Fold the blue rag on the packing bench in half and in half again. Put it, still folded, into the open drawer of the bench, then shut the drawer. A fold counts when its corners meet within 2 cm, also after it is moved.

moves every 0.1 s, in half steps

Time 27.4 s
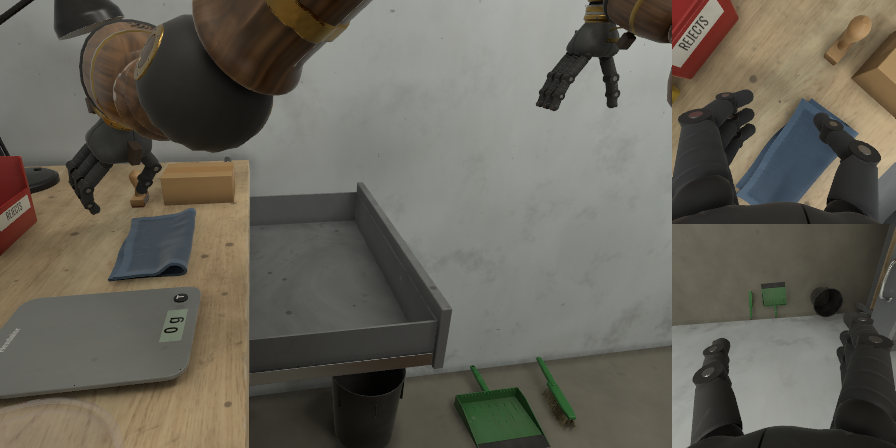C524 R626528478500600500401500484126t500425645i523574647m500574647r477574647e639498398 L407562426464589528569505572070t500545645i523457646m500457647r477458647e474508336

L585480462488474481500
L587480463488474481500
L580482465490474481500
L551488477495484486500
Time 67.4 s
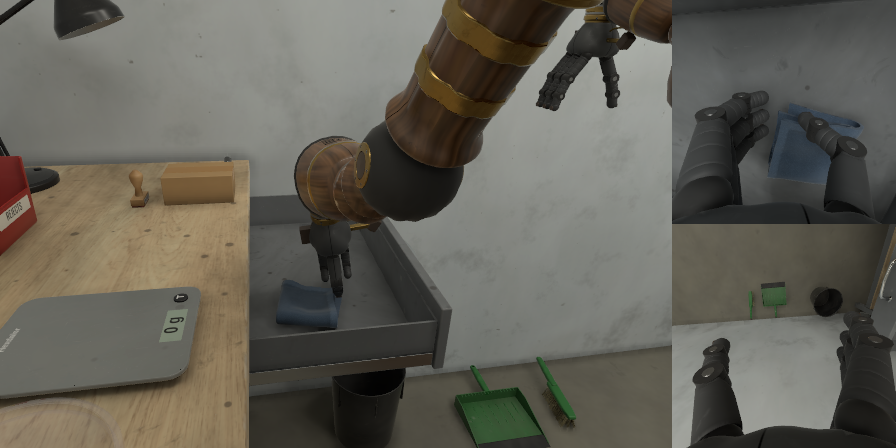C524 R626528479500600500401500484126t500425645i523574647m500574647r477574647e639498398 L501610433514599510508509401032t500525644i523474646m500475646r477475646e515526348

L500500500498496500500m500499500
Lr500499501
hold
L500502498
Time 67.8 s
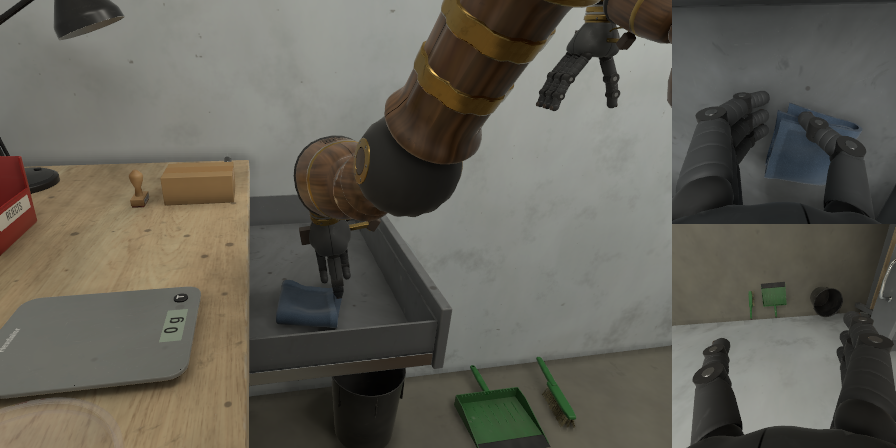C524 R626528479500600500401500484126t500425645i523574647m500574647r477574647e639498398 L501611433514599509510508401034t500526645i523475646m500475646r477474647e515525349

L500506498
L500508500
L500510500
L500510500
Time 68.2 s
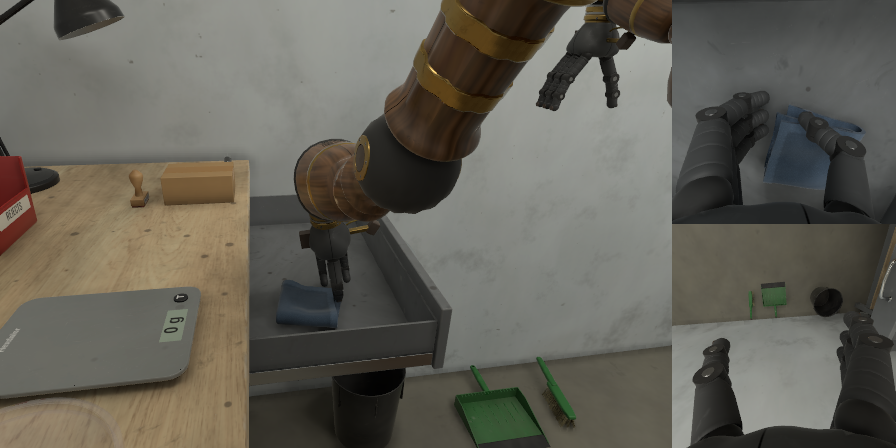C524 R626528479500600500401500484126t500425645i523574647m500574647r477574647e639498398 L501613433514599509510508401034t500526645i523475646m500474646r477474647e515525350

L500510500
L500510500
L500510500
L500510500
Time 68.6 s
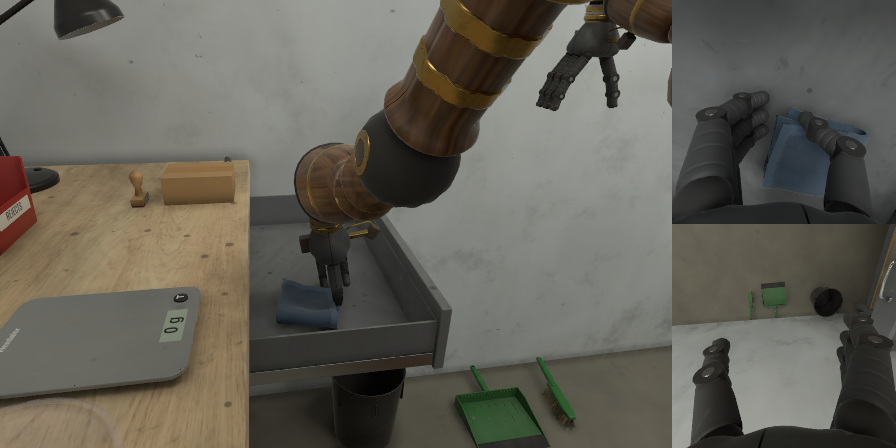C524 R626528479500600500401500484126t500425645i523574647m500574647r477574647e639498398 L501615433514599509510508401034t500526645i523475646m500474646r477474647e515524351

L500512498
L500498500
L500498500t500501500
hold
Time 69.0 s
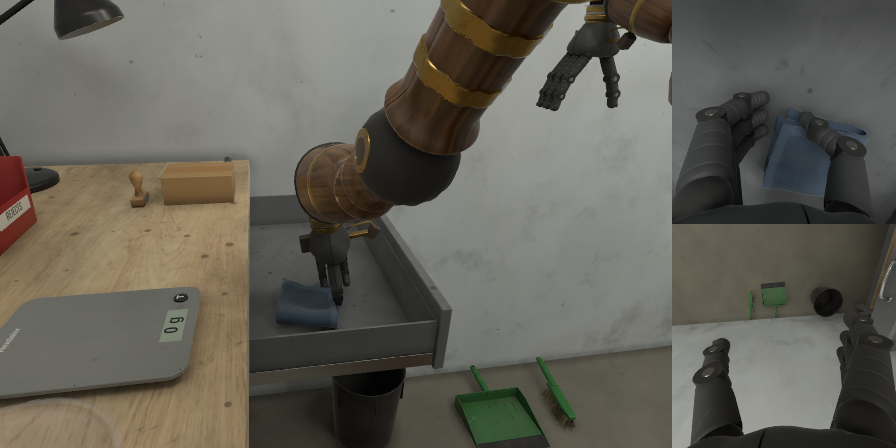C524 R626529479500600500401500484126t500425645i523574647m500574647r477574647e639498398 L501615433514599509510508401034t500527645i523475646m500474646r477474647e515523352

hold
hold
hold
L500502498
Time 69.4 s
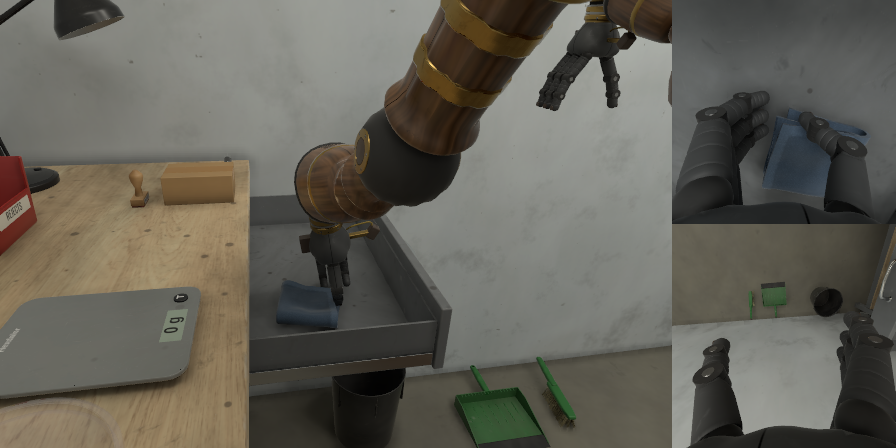C524 R626528478500600500401500484126t500425645i523574647m500574647r477574647e639498398 L501615433514599509510508401035t500527645i523475646m500474646r477474647e515524352

L500504498
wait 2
Lt500497500i500504500m500504500r500505499
Lr500506499
Lt500496500i500504500m500504500
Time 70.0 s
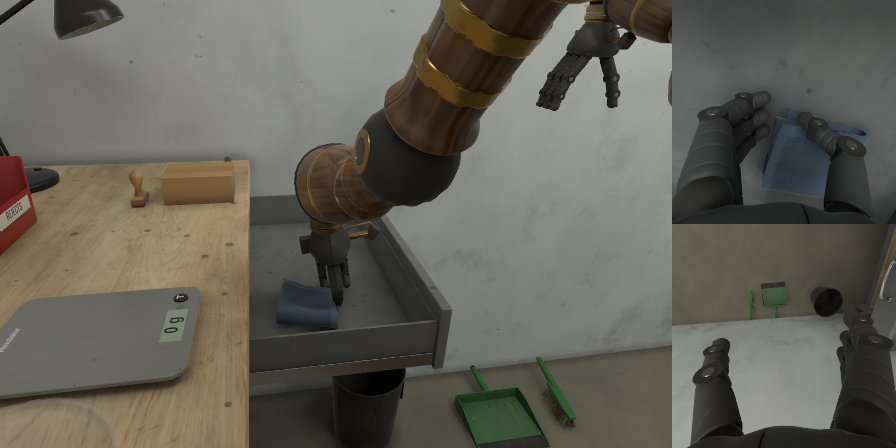C524 R626528478500600500401500484126t500425645i523574647m500574647r477574647e639498398 L501615433514599509510508401030t500525644i523477646m500477646r477478647e515524352

Li500504500m500504500r500504500
Lt500497500m500504500
Lt500500501i500500501m500500501r500501500
Lt500496499i500502499m500502499r500502499
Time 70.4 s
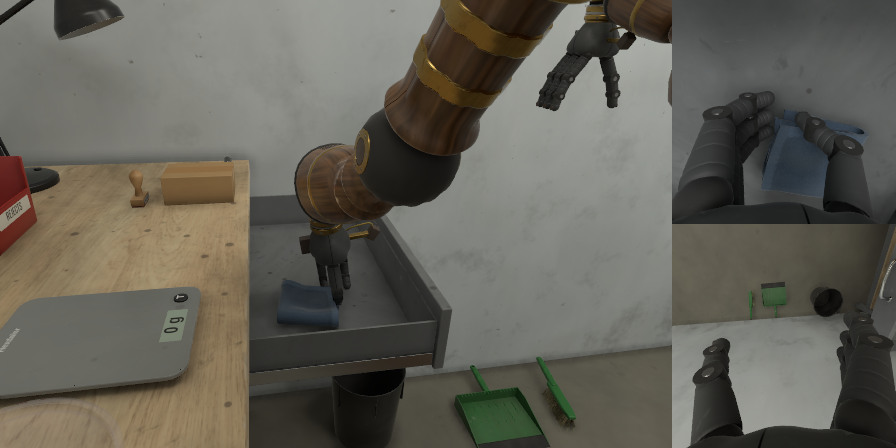C524 R626528478500600500401500484126t500425645i523574647m500574647r477574647e639498398 L501615433514599509510508401024t500522644i523480646m500480646r477481646e515524352

Lt500491498i500504499m500504499r500505499
Lt500490497i500506498m500505498
Lr500505499
Lt500494498i500504499m500504499r500504499
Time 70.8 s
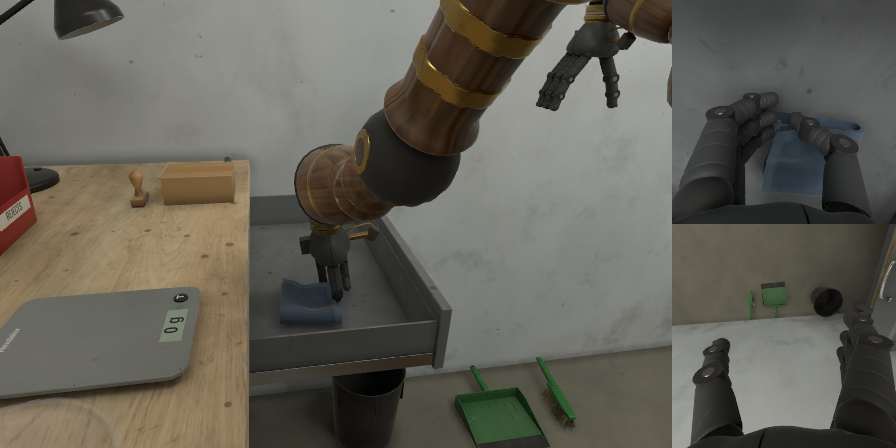C524 R626529479500600500401500484126t500425645i523574647m500574647r477574647e639498398 L501615433514599509510508401011t500514642i523485645m500485645r477486645e515524352

Lt500498500i500502500m500502500
Lt500501501i500500501m500501501r500501500
Lt500503502m500499501r500500501
Lt500503502r500499501
Lt500503502
hold
Lt500502501
L498494500t500502501
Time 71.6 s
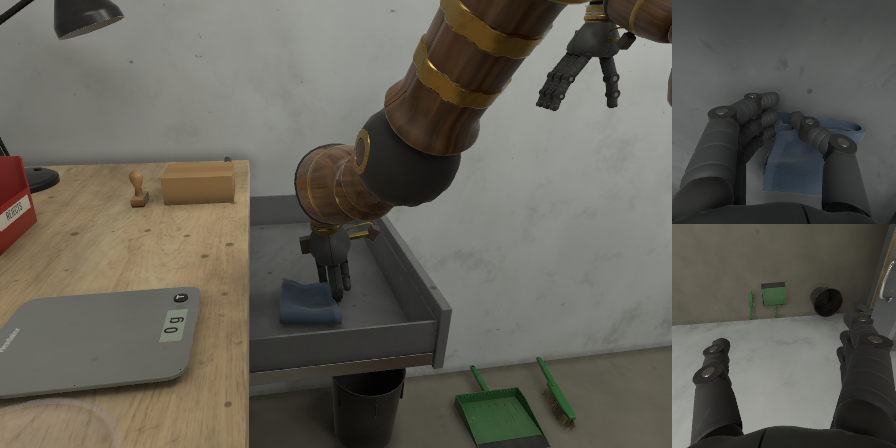C524 R626528479500600500401500484126t500425645i523574647m500574647r477574647e639498398 L501615433514599509510508401012t500515644i523486646m500485646r477486646e515524352

L498490501m500499501
L500492502
hold
Lt500501500
Li500500501
L500498500
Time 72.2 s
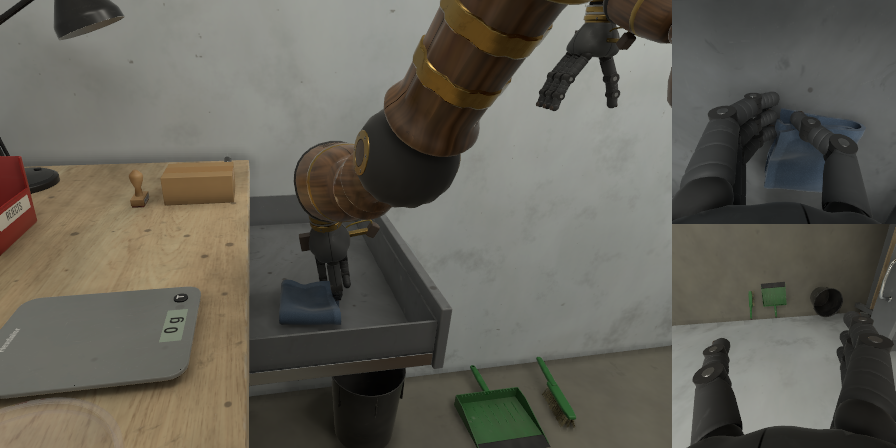C524 R626528479500600500401500484126t500425645i523574647m500574647r477574647e639498398 L501614433514599509510508401015t500517644i523485646m500484647r477486646e515524351

L500496502t500504500i500496501m500497500r500496501
L499492504t500509501i500491500m500492500r500490501
L499488504t500512501i500488500m500489500r500487501
L499484504t500510500i500490500m500490500r500489500
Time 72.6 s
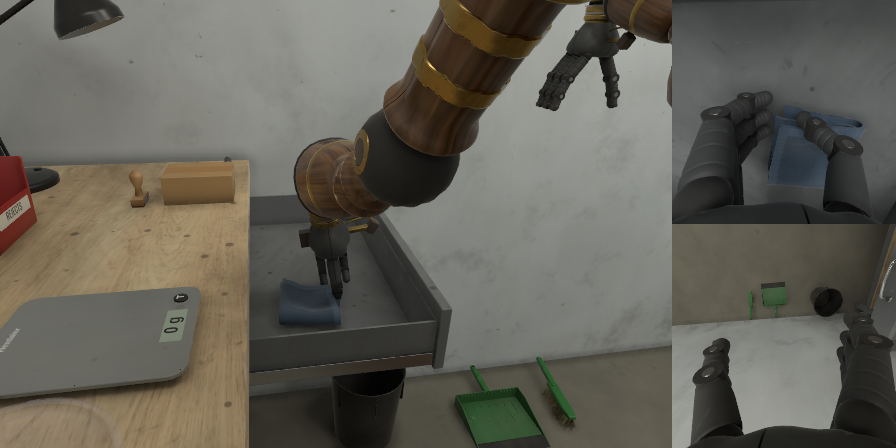C524 R626528479500600500401500484126t500425645i523574647m500574647r477574647e639498398 L501612434514599510510508401031t500525645i523477647m500476647r477477647e515524352

L500480500m500494500
L500476498i500497500
L501478496
L500482498
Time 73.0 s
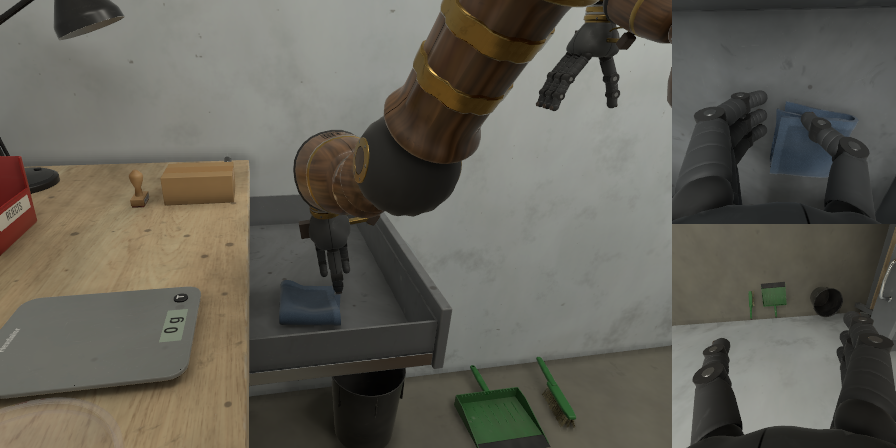C524 R626528479500600500401500484126t500425645i523574647m500574647r477574647e639498398 L501608434514599510510508401040t500530645i523472647m500472647r477472647e515525349

hold
L500496500
hold
hold
L502506490502510500500t500496500i500504500m500504500r500504500
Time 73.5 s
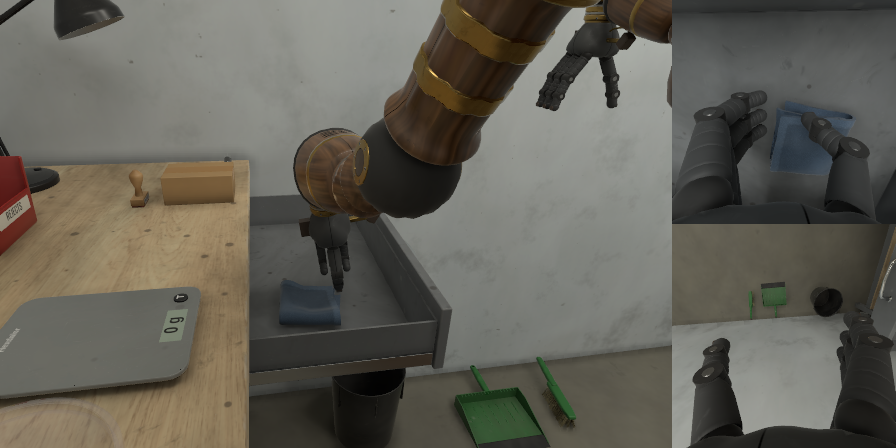C524 R626529479500600500401500484126t500425645i523574647m500574647r477574647e639498398 L501607434514599509510508401040t500530645i523472647m500472647r477472647e515525349

L505512481504520501500t500497500i500502500m500502500r500502500
L505514477506524501500i500503500m500503500r500503500
L505512481506522501500t500497500i500502500
L503506488504514501500t500493498i500504499m500504499r500504499
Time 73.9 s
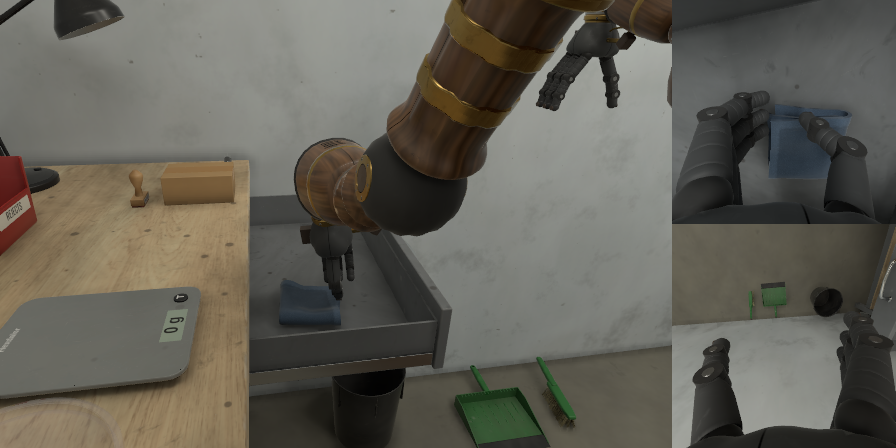C524 R626528478500600500401500484126t500425645i523574647m500574647r477574647e639498398 L502610430515598511494512401034t500527645i523475647m500475647r477475647e515528344

L501502496t500498500i500501500m500501500r500501500
Lt500501500
Lt500502501
hold
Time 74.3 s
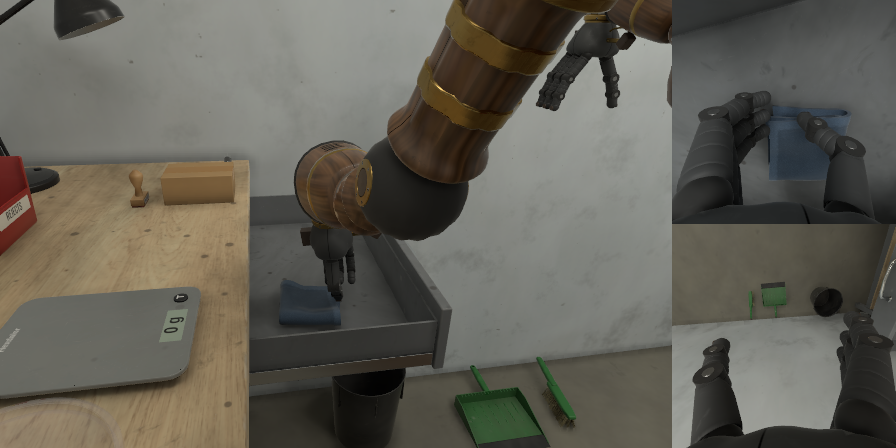C524 R626529479500600500401500484126t500425645i523574647m500574647r477574647e639498398 L502610429515598511492512401031t500525644i523476647m500476646r477476647e515528343

L500504500
L500508500
L500510498
L500510498
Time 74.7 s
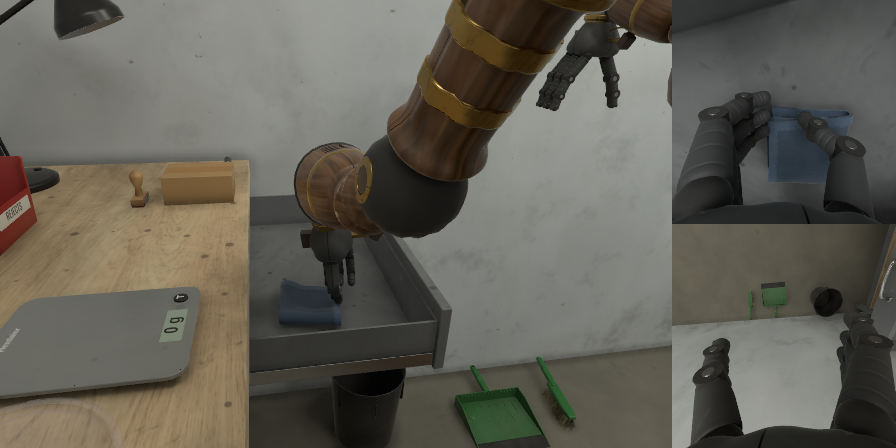C524 R626528479500600500401500484126t500425645i523574647m500574647r477574647e639498398 L502612429515598511492512401031t500525645i523476647m500476647r477476647e515528344

L500512500
L500510500
L500510498
L500512498
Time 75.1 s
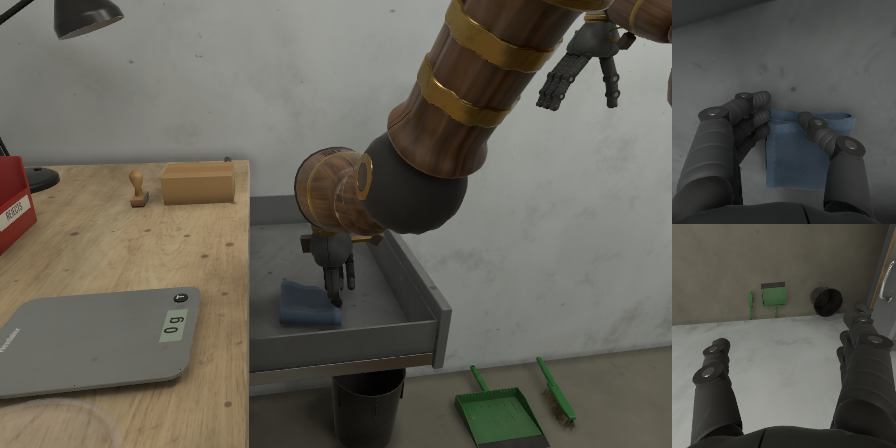C524 R626528479500600500401500484126t500425645i523574647m500574647r477574647e639498398 L502614429515598511492512401031t500525645i523476647m500476647r477476647e515528345

L500512500t500501500
L500498500
hold
hold
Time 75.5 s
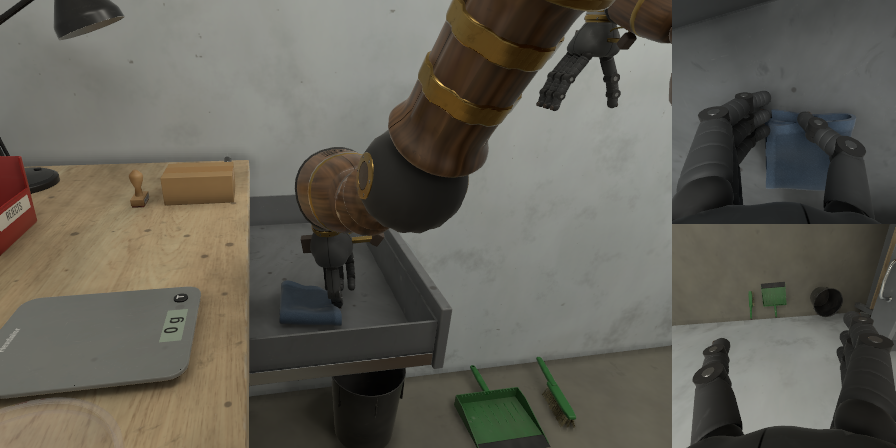C524 R626528478500600500401500484126t500425645i523574647m500574647r477574647e639498398 L503614429515598511492512401031t500525645i523476647m500476647r477476646e515527345

hold
Lt500501501
Lr500499500
Lt500501501
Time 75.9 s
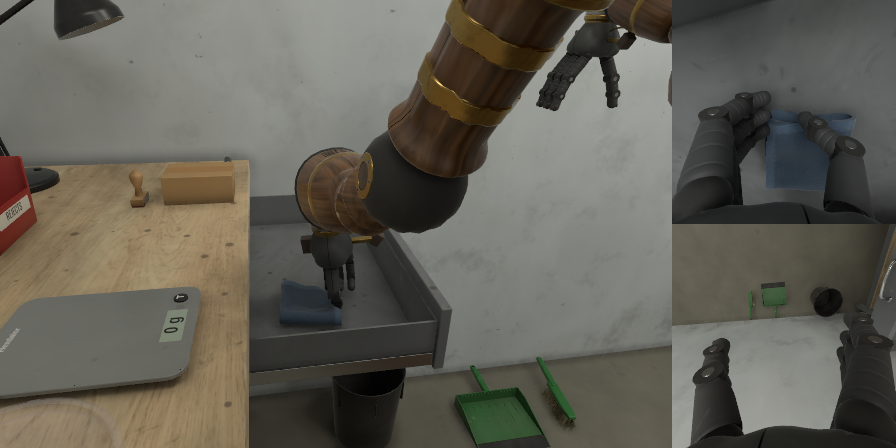C524 R626528478500600500401500484126t500425645i523574647m500574647r477574647e639498398 L502614429515598511492512401032t500525645i523476647m500476647r477476646e515527345

L500502500502500500500
L500504500504500501500
Lt500501500r500499501
hold
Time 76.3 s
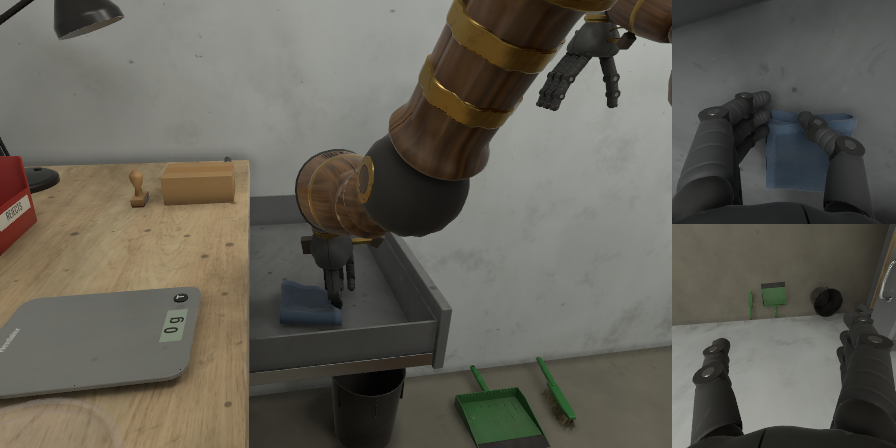C524 R626528478500600500401500484126t500425645i523574647m500574647r477574647e639498398 L502614429514598513492514401032t500526645i523476647m500476647r477475647e516528344

Lr500500501
hold
Lt500499500i500501500r500501500
L502502499500508500500t500495499i500503500m500502500r500503499
L505502497502514500500t500490497i500505499m500504499r500505498
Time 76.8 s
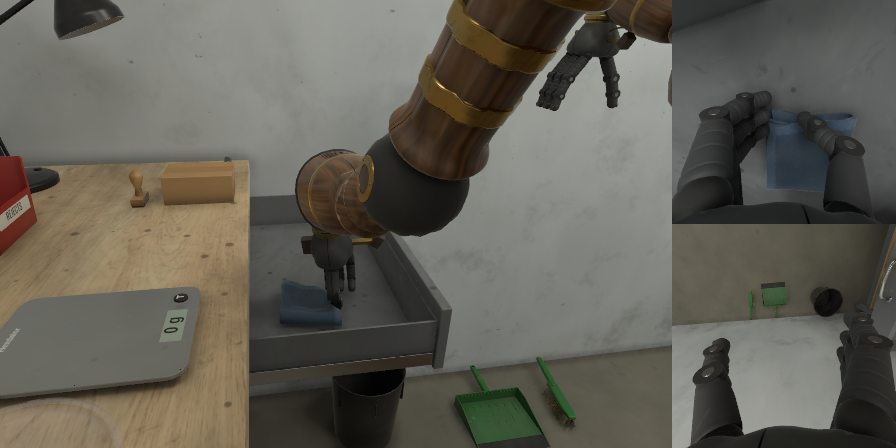C524 R626528478500600500401500484126t500425645i523574647m500574647r477574647e639498398 L503614429514598512488514402029t500524645i523478647m500477647r477477647e516528344

L505502497502518500500t500489496i500506498m500506498r500507498
L505502497502518500500m500505499
L502500499502518500500t500496500i500502500r500503500
L503500497500520500500t500500501m500501500
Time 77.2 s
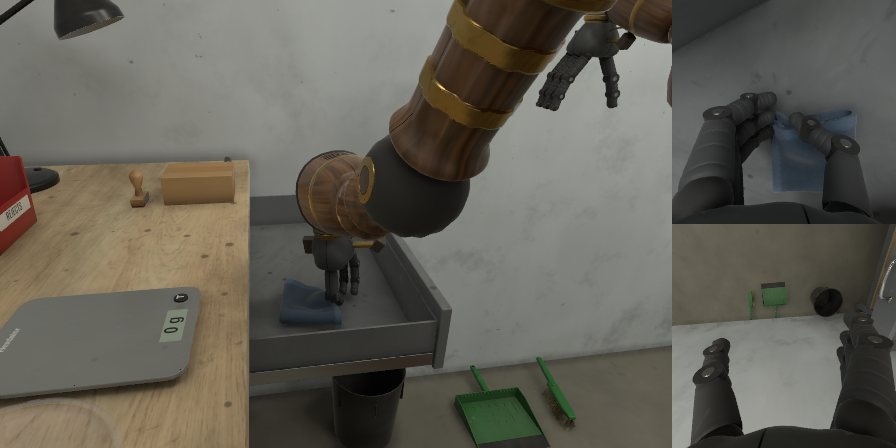C524 R626529479500600500401500484126t500425645i523574647m500574647r477574647e639498398 L503615429515598512476515404015t500515642i523483645m500482645r477482645e516528344

L503500497500520500500t500502502m500500501r500500501
L503500497502518500500
Lt500502502
Lt500502501
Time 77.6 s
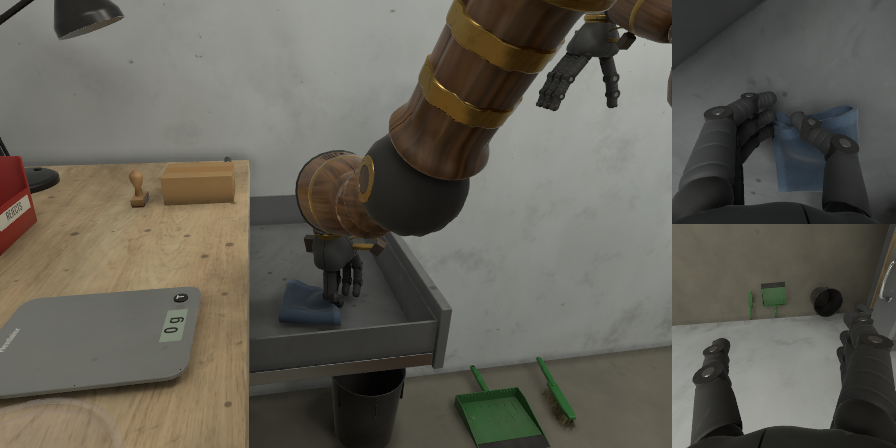C524 R626528479500600500401500484126t500425645i523574647m500574647r477574647e639498398 L504615428517598510465516408017t500517644i523482646m500482646r477482646e516528344

hold
hold
L500498498510500502500
L501496496519500505500
L501492494516500504500
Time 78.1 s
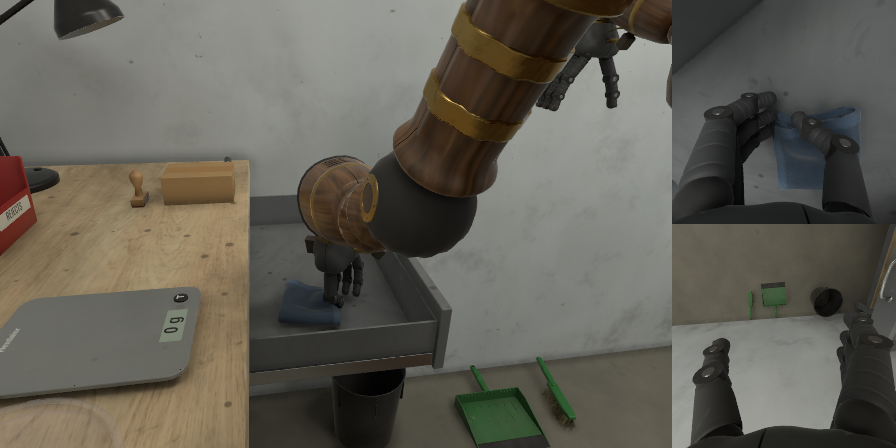C524 R626529479500600500401500484126t500425645i523574647m500574647r477574647e639498398 L504615428515597517465521409018t500518644i523483646m500482646r477482646e516531339

L500486498t500501500
hold
L500498500
hold
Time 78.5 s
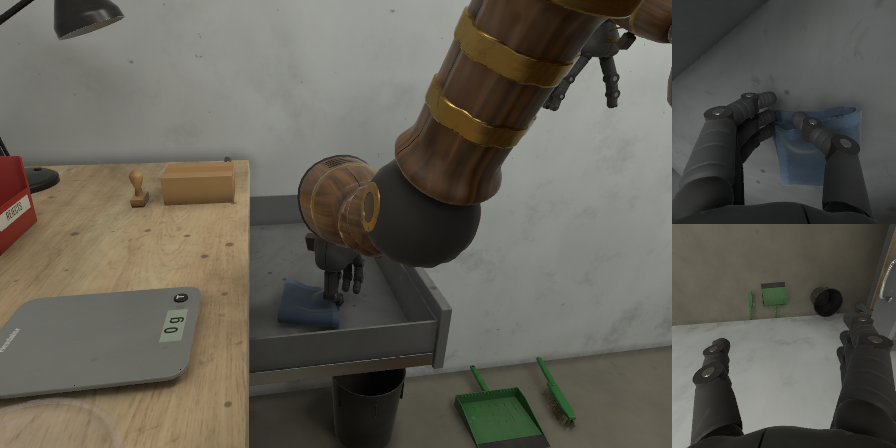C524 R626529479500600500401500484126t500425645i523574647m500574647r477574647e639498398 L504613428514597520465524410019t500519644i523483646m500482646r477482646e516532337

hold
hold
hold
L500498500
L500498500
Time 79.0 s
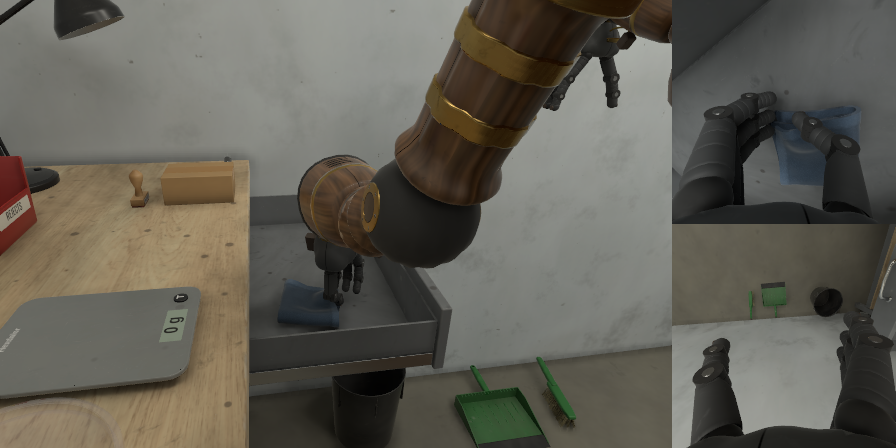C524 R626528478500600500401500484126t500425645i523574647m500574647r477574647e639498398 L504613428514597520465524410019t500519644i523483646m500482646r477482646e516532337

hold
hold
hold
L500488498t500502501i500499501m500499501r500499501
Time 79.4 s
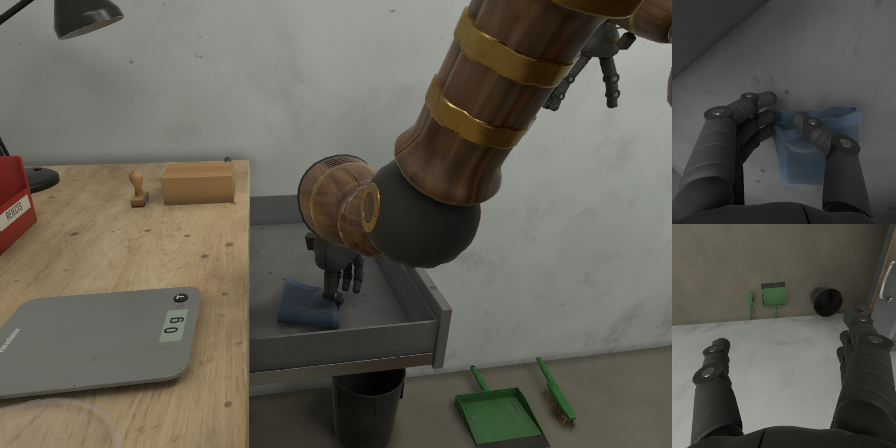C524 R626528479500600500401500484126t500425645i523574647m500574647r477574647e639498398 L504613428514597520465524410019t500519644i523483646m500482646r477482646e516532337

L500478500t500505501i500495501m500495501r500495501
L499476506497492497500t500509500i500491500m500492500r500492500
L496478509491482496500t500510500i500491500m500491500r500492500
L495484513488478497500r500494500
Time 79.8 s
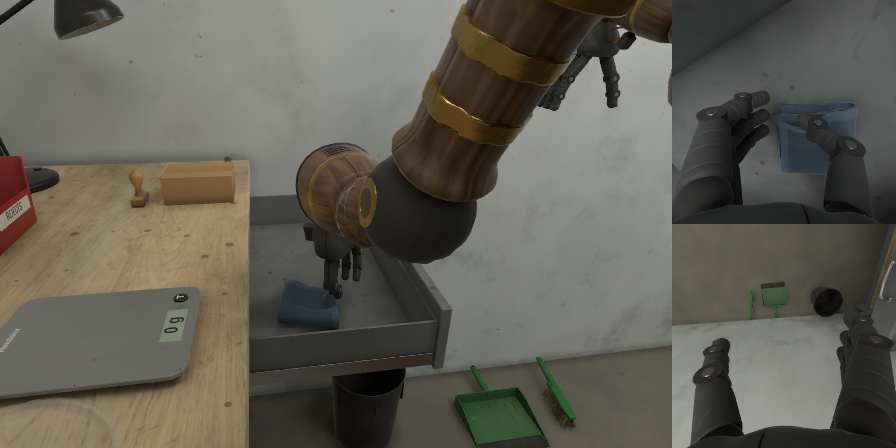C524 R626528478500600500401500484126t500425645i523574647m500574647r477574647e639498398 L503608429514597517473520406035t500527645i523474646m500474647r477474647e516531338

L494492515486476497500m500497500
L496492516487474495500
L495492513487476495500
L496496507492486498500
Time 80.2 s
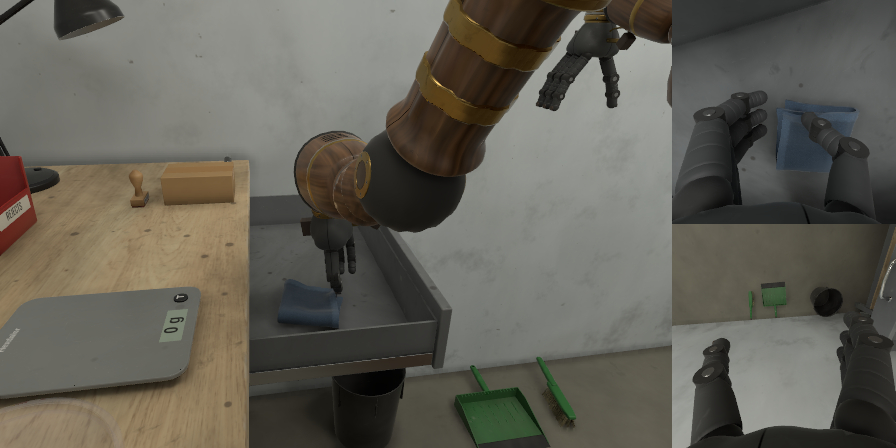C524 R626529479500600500401500484126t500425645i523574647m500574647r477574647e639498398 L502606432515598510490512401040t500530645i523473646m500472647r477472647e515527345

L500498502498494500500
hold
L500498500500500500500
hold
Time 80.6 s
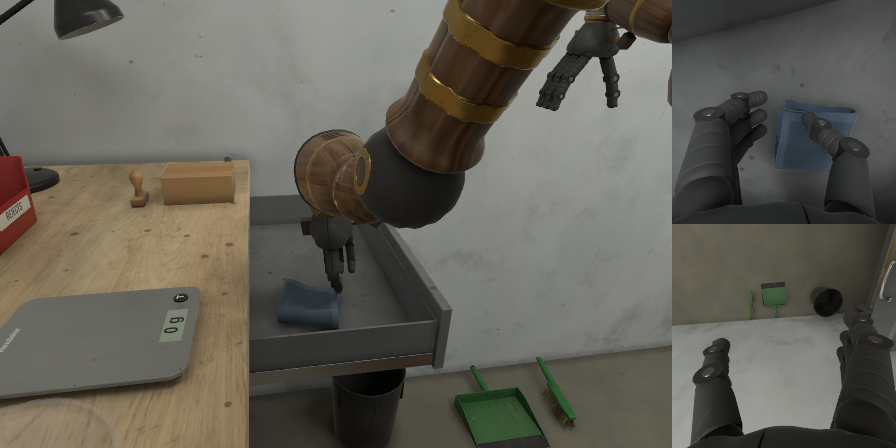C524 R626528478500600500401500484126t500425645i523574647m500574647r477574647e639498398 L502606432515598510492511401040t500530645i523473646m500472647r477472647e515527346

hold
L503512488502514500500t500496500i500504500m500505500r500505500
L507524477504524501500t500495500i500505500
L507518481504516501500m500505500r500506500
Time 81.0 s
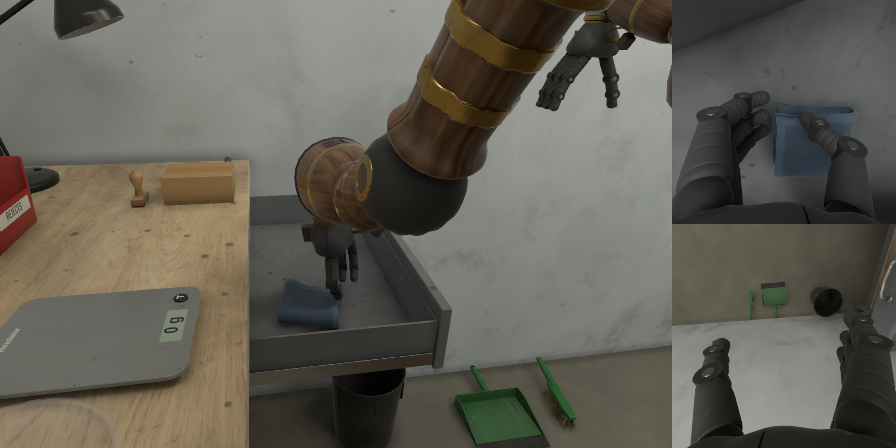C524 R626529479500600500401500484126t500425645i523574647m500574647r477574647e639498398 L503610429516598510481513403033t500527645i523476646m500476647r477476647e515528345

Lt500495500i500505500m500504500r500504500
Lt500499500i500501500m500501500r500501500
Lt500496499i500502499m500503499r500503499
Lt500499500i500501500m500501500r500501500
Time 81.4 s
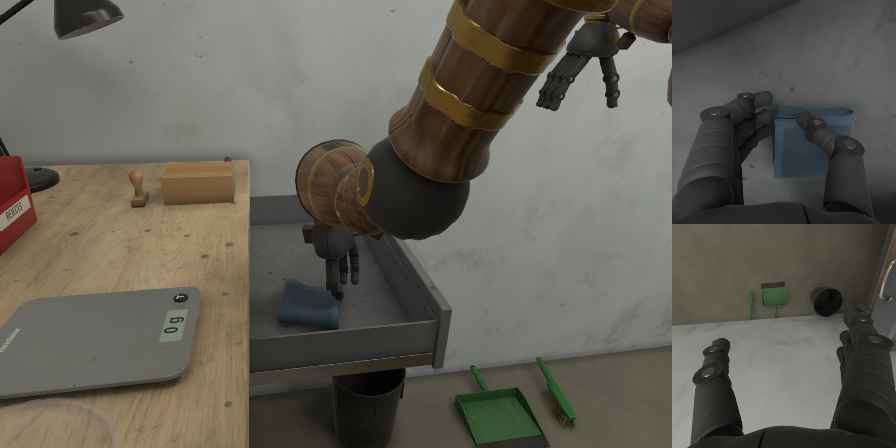C524 R626529479500600500401500484126t500425645i523574647m500574647r477574647e639498398 L503610429516598510481513403027t500523644i523479646m500479646r477479646e516528344

Lt500495499i500503500m500503499r500503499
L500502500t500492498i500504499m500505499r500505499
L500506500t500499500i500500501m500501500r500501500
L500510500t500502501i500499501m500499501r500498501
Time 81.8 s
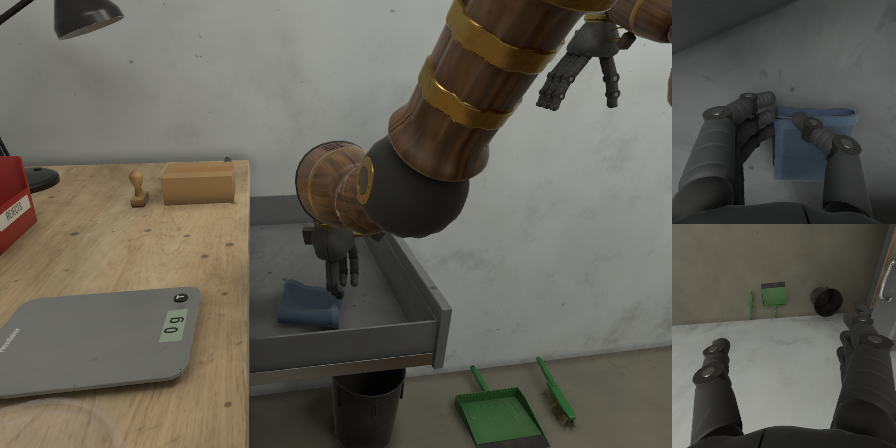C524 R626528478500600500401500484126t500425645i523574647m500574647r477574647e639498398 L503611429516598510481513403019t500519644i523481646m500482646r477482646e516528344

L500510498r500497501
L500510498t500502501
L500512498m500499500
L500510500
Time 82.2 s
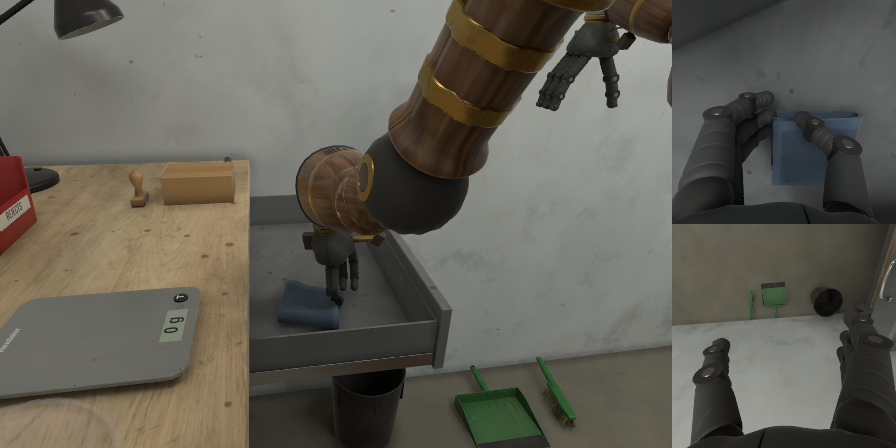C524 R626528479500600500401500484126t500425645i523574647m500574647r477574647e639498398 L503613429516598510481513403024t500522645i523480647m500480647r477480647e516528345

L500510500
L500510500
L500512500
L500512498
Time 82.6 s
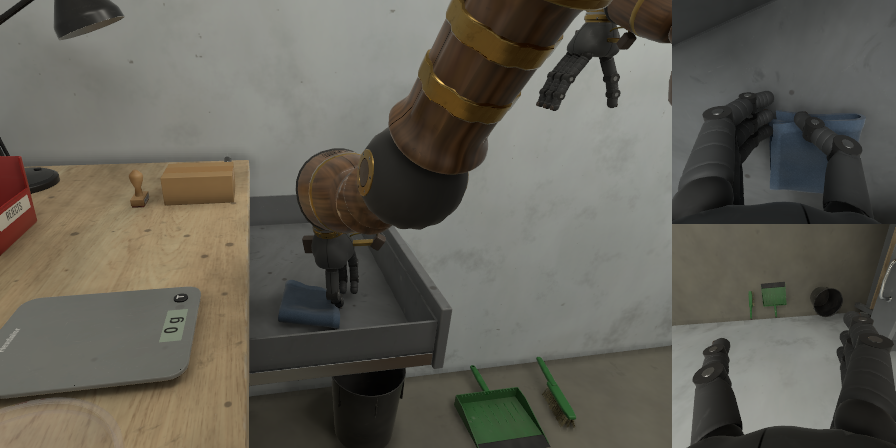C524 R626528478500600500401500484126t500425645i523574647m500574647r477574647e639498398 L503615429516598510481513403024t500521644i523480647m500480647r477480647e516527346

L500500500t500501501
L500498500
Lt500502501
hold
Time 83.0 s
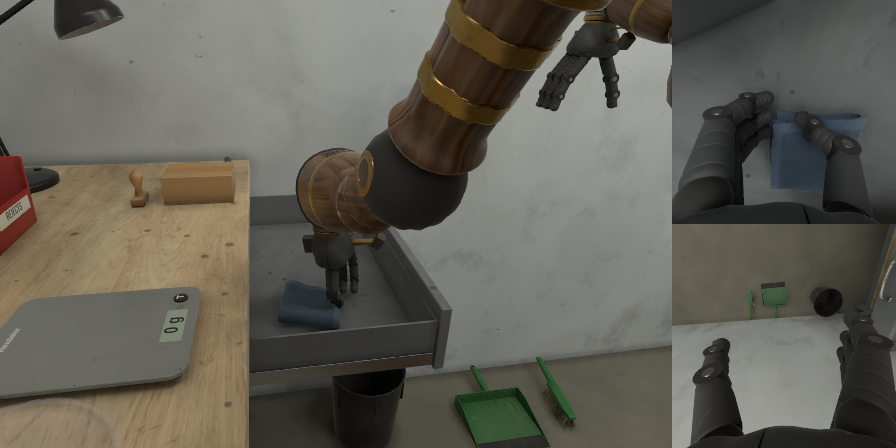C524 R626529479500600500401500484126t500425645i523574647m500574647r477574647e639498398 L503615430516598510481513403024t500521645i523480647m500480647r477480647e516527346

hold
hold
L500502498t500498501i500504500m500504500r500503500
L500504498t500496499i500503499m500502499r500502499
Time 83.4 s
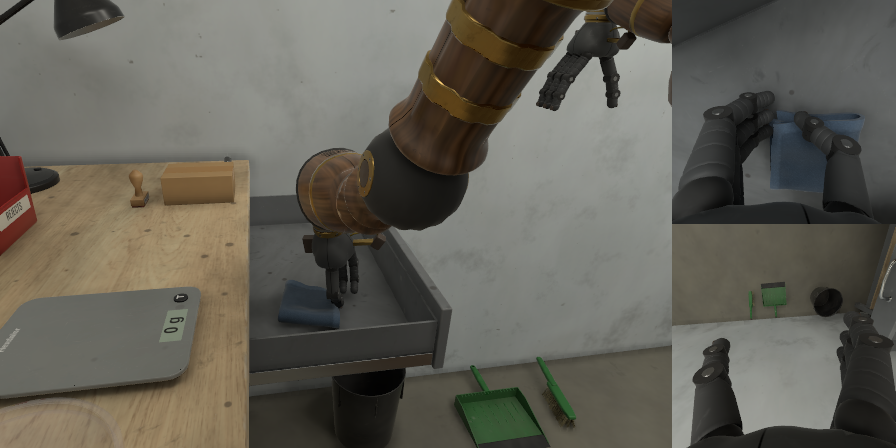C524 R626528478500600500401500484126t500425645i523574647m500574647r477574647e639498398 L503615429516598510481513403022t500520645i523481647m500481647r477481647e516527346

Lt500492498i500505499m500504499r500504499
Lt500489496i500506498m500506498r500506498
hold
Lt500493498i500504499r500505499
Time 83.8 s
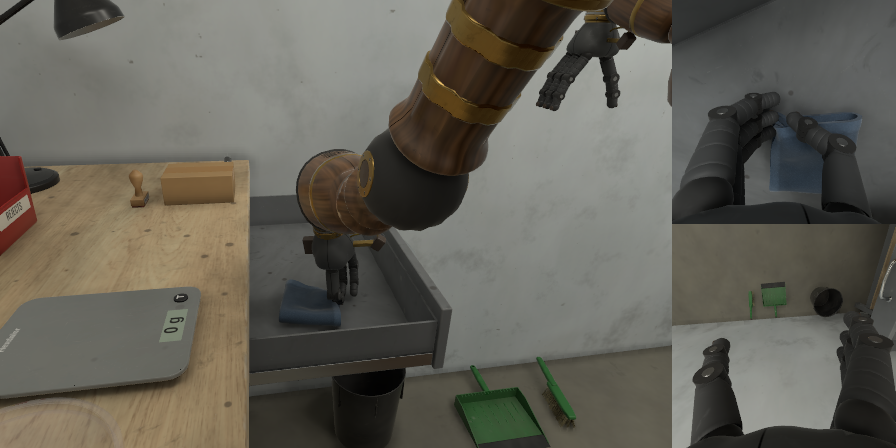C524 R626528479500600500401500484126t500425645i523574647m500574647r477574647e639498398 L503615429516598510481513403007t500511642i523487645m500487645r477485645e516527346

Lt500497500m500502500
Lt500501501m500500501r500501501
L500498500t500503502i500499501m500499501
L500492502t500503502
L499488504t500503502
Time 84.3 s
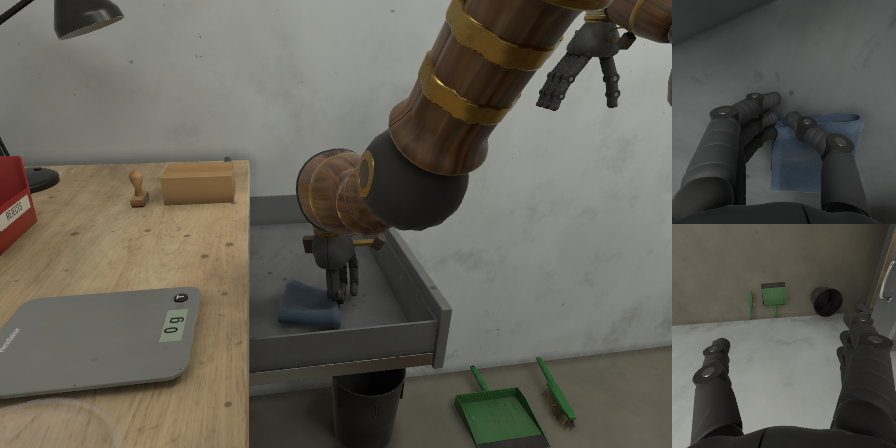C524 R626528478500600500401500484126t500425645i523574647m500574647r477574647e639498398 L504615429516598510481513403007t500511643i523488646m500487646r477486646e516527346

L500490502
hold
Lt500501500
hold
Lt500501500m500500501
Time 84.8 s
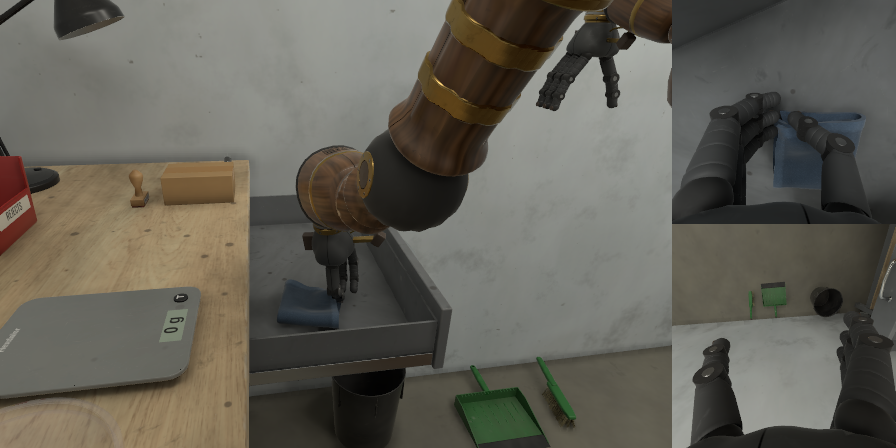C524 R626528479500600500401500484126t500425645i523574647m500574647r477574647e639498398 L503613430516598510481513403009t500514644i523487646m500487646r477486646e516527346

L500494502t500505501i500496501m500496501r500497501
L499488504t500511501i500490501m500490501r500490501
L497482505t500515500i500486500m500486500r500487500
L496480507i500488500r500489500
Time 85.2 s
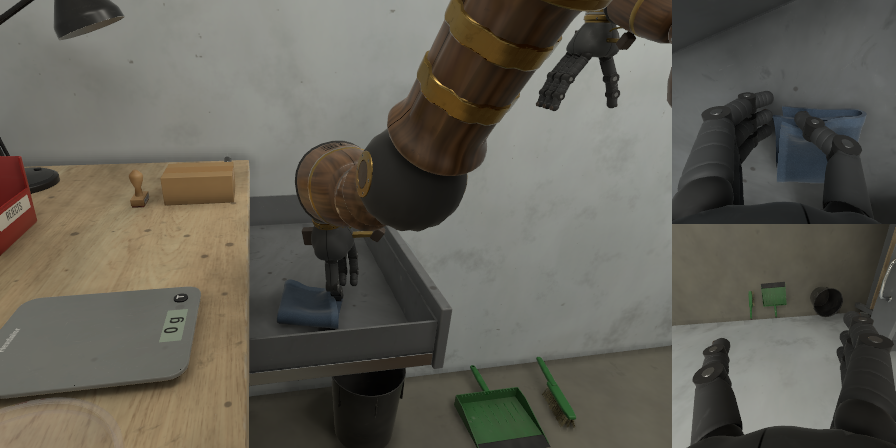C524 R626528479500600500401500484126t500425645i523574647m500574647r477574647e639498398 L503611431516598510481513403030t500524645i523477647m500477647r477477647e515527346

L496480509t500508500i500493500
L495480511
L496484509
L499488506r500499500
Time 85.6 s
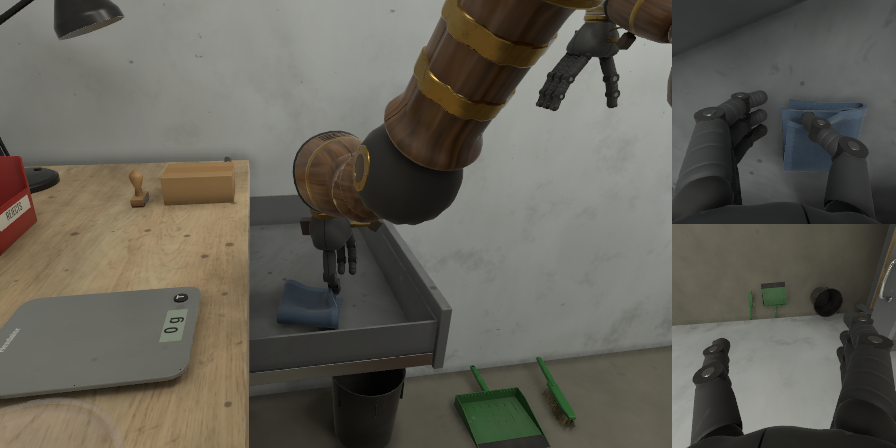C524 R626528479500600500401500484126t500425645i523574647m500574647r477574647e639498398 L502607433516598510481513403039t500529645i523473647m500472646r477473647e515526347

L500492502
hold
hold
hold
L508500500
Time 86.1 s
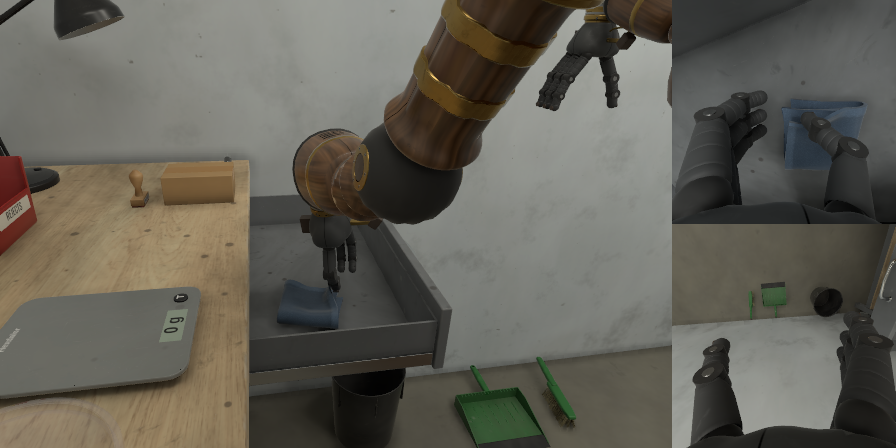C524 R626528479500600500401500484126t500425645i523574647m500574647r477574647e639498398 L502606433516598510481513403039t500529645i523473647m500472646r477472647e515526347

L515500499
L519500498
L521500499
L521498499
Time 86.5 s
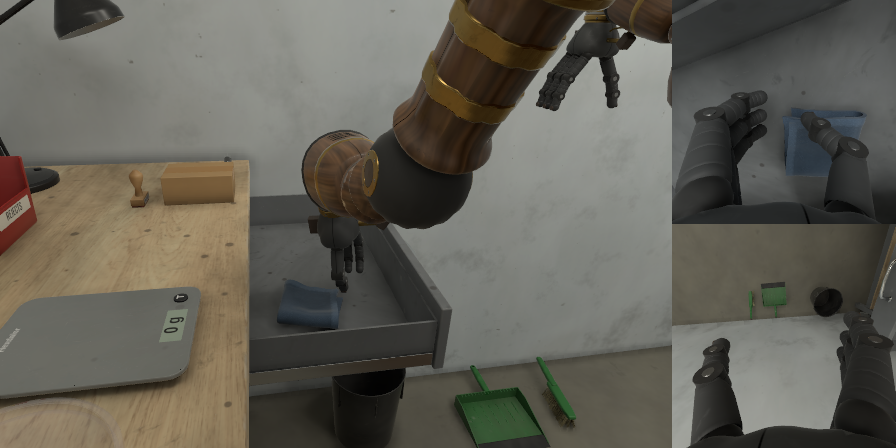C524 R626528479500600500401500484126t500425645i523574647m500574647r477574647e639498398 L506606433516598510481513403039t500529645i523473647m500472646r477472647e517527347

L516498500
L510500500
hold
hold
hold
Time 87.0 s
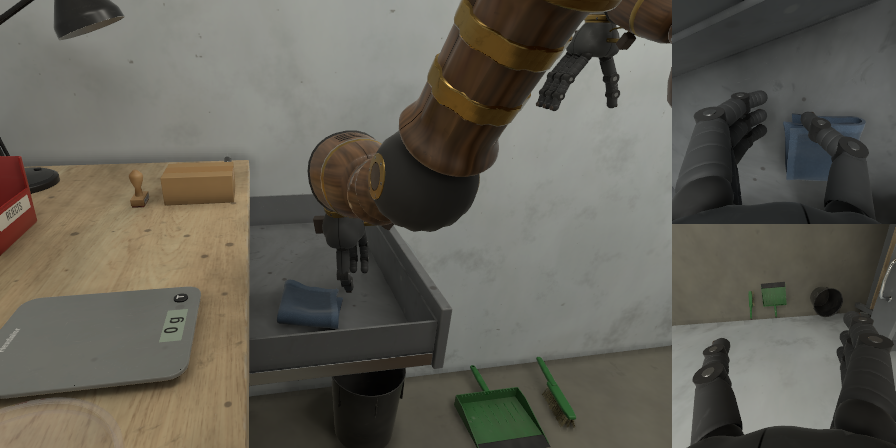C524 R626528479500600500401500484126t500425645i523574647m500574647r477574647e639498398 L508606433516598510481513403039t500529645i523473647m500472646r477472647e518528346

L492498498498486501500t500508500i500492500m500492500r500492500
L484498496496470501500t500517500i500483500m500484500r500484500
L482498496496462501500t500524500i500476500m500476500r500476500
L482498496496462501500t500527500i500473500m500473500r500473500
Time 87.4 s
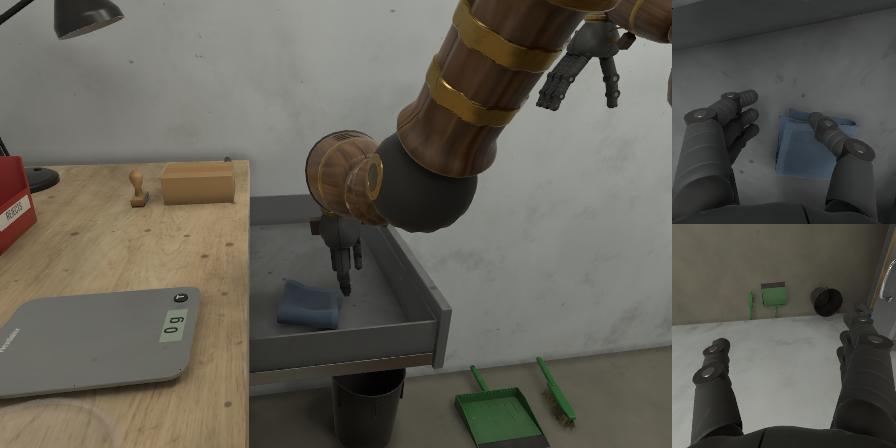C524 R626528479500600500401500484126t500425645i523574647m500574647r477574647e639498398 L506606433514599510495511401058t500538645i523462647m500462647r477462647e518528346

L482498496494462501500t500530499i500477500m500474500r500477500
L482500496494462499500t500523500i500480500m500476499r500480500
L484500498496462499500r500488500
L484498498496462501500i500490499r500490499
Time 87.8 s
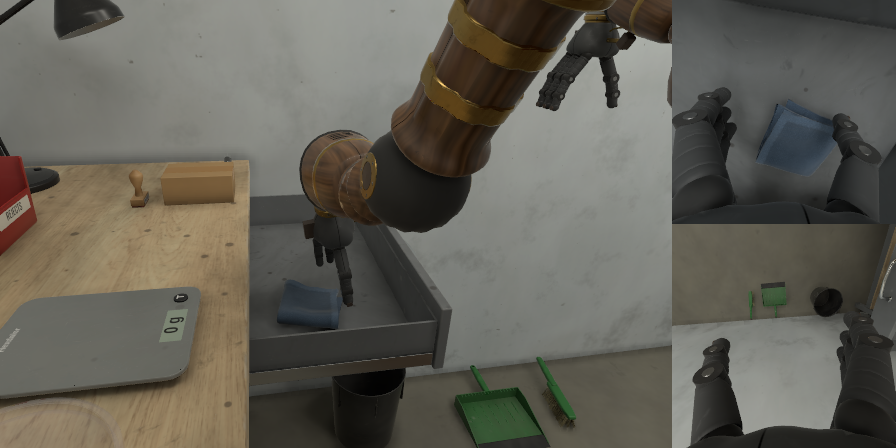C524 R626528479500600500401500484126t500425645i523574647m500574647r477574647e639498398 L502606432510599510527507404125t500570646i523431647m500428646r477431647e516527346

L484498498494462501500t500505499m500498500
L482498498494464501500
L482498496494464501500
L482500496496462501500
